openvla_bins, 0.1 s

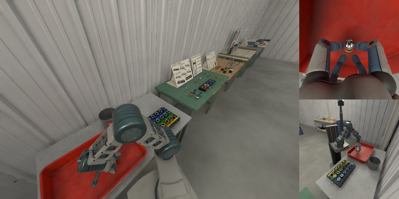R -237 395 642, 7 52 85, -55 -69 47, 38, tips 0 -31 157, 31 0 157, 0 25 155, -26 0 155. Base. Camera 1561, 0 -78 -63

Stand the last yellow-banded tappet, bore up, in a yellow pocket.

128 120 122 133 129 127 36 128 128 128 128 128 128 128 128 128 128 128 128 128 128 128
